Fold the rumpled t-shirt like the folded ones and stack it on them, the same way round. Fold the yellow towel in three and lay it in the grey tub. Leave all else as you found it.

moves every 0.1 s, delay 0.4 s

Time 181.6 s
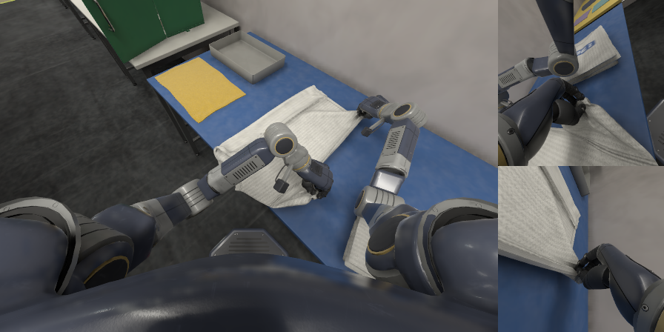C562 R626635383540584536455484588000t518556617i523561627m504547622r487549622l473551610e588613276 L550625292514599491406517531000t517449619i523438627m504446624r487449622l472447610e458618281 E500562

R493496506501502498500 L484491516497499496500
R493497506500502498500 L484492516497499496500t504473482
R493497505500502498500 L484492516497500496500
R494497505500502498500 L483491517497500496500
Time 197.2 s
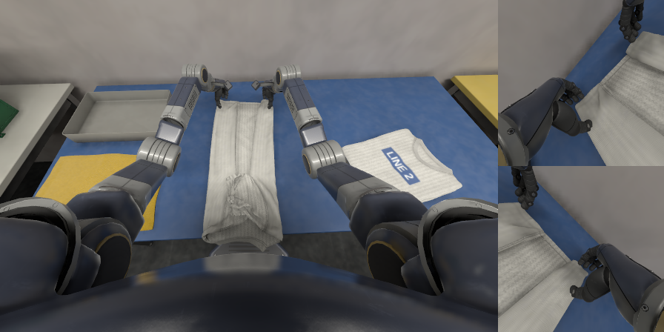C562 R522639405499600503477497597050t515515624i521579625m504580625r487580621l473582609e551597304 L469639406501600503469503405050t515485624i521420625m504420625r487420622l473418609e441595304 E500562

R501507499 L500506499498500501500
R501505500499500500500 L500506499
R500503499
hold
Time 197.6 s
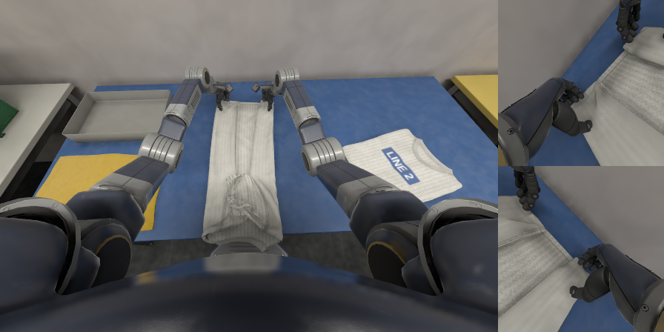C562 R522642405500600501477499597050t515515624i521579625m504579626r487580621l473582609e550596304 L470642406501600502468502405050t515486624i521420625m504420625r487420622l473418609e443594305 E500562

hold
hold
hold
hold
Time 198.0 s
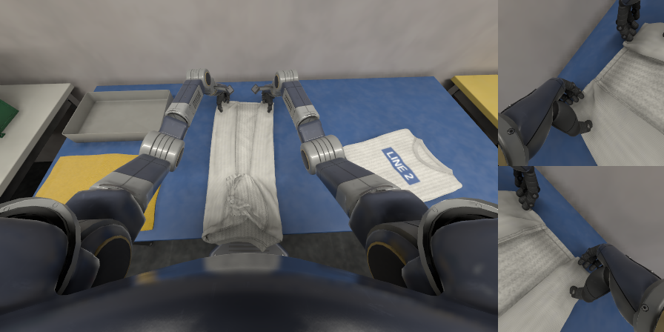C562 R522644406500600500477500597050t515515624i521579625m504579626r487580621l473582609e550595305 L470644406500600500468500405050t515486624i521420625m504420625r487420622l473418609e443593305 E500562

R501500498
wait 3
R500500498 L501500499
R500501498 L501501499
R500502498 L500502498
Ri500500501 L500502498
R500501498 L500502498
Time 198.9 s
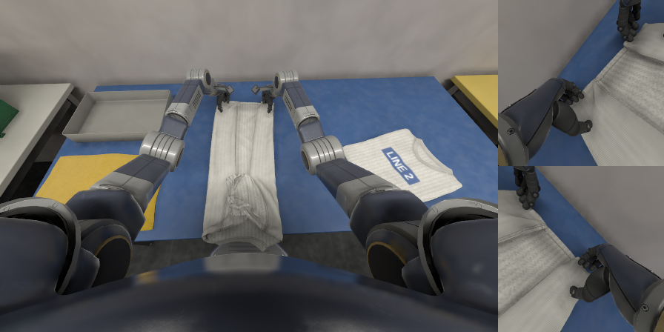C562 R522644405500600500477500597050t515515624i521579625m504579626r487580621l473582609e550596305 L470644406500600500468500405050t515486624i521420625m504420625r487420622l473418609e444593306 E500562

R501502499 L500502498
R501502499 Li500501500
R500502498 L500502498
L500503499
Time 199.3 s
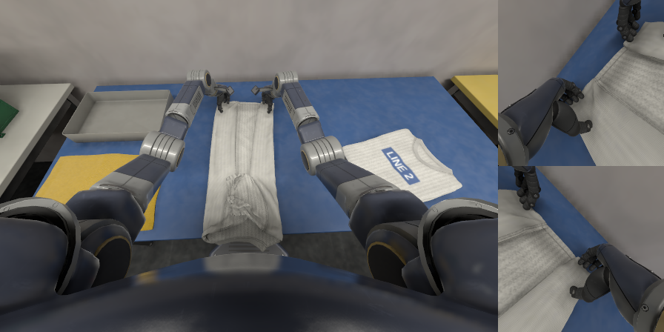C562 R522645405500600500477500597050t515515624i521579626m504579625r487580621l473582609e550596305 L470645406500600500468500405050t515486624i521420625m504420625r487420622l473418609e444593306 E500562

R501503498t501499500i500501499 Lm500500501
L500503498
hold
R500503499
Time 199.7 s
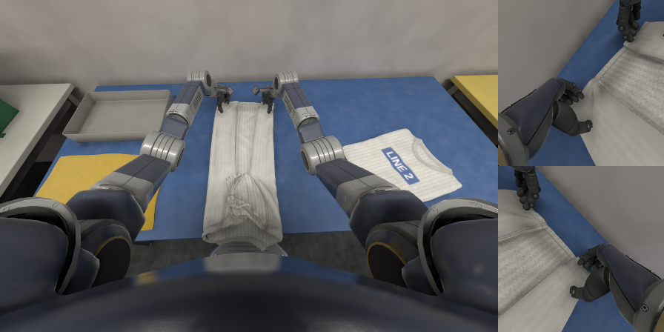C562 R522645406500600501477499597049t515515624i521579626m504579625r487580621l473582609e550596305 L470645407500600501468501405050t515486624i521421625m504421625r487420622l473418609e444593306 E500562

Li499500500
L500504498t500499500
Rm500501500
Rt500499501
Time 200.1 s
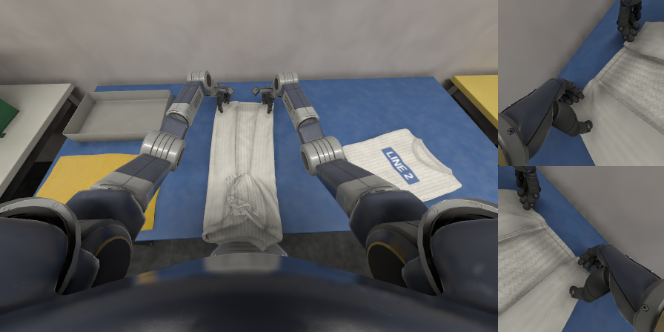C562 R522645406500600501477499597050t515514624i521579625m504579625r487580621l473582609e550596305 L470645407500600501468501405050t515486624i521421625m504421625r487420622l473418609e444593306 E500562

Li500499500
Lm501498500
Ri499501501
Lt501498500
R501503498
R501504497t500507499i500496500m500498500r500494500l500494500 L499504497t501492500i500503500m500501500r500506500l500506500
Rt502526494i500487498m500493499 L499503496t502474495i500513498m500506499
R501504496t504541486i500477495m500488498r500494500l500495500 L499504495t504459487i500522495m500512497l500505500
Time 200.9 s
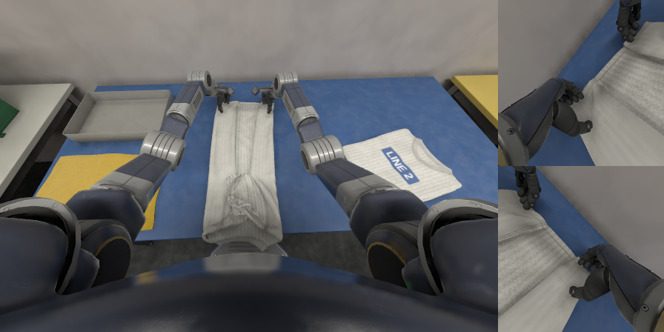C562 R522645406500600501477499597050t515514625i520579626m504580625r487580621l473582609e550595305 L470645407500600501468501405051t515486624i521421625m504421625r487420622l473418609e444593306 E500562

R501504495t505542482i500475493m500486497r500494500l500495500 L499504496t504458483i500525494m500514497r500505500l500505500
Rt503528486i500479493m500487497r500492500l500492500 L499502496t503472486i500519494m500514497r500508500l500508500
R502502496t501513495i500485496m500491499r500491500l500491500 L498502495t501488495i499514496m500509499r500509500l500509500
R502503495t501514495i500484496m500492499r500493500l500492500 L498503495t501488495i499516496m500507500r500508500l500508500
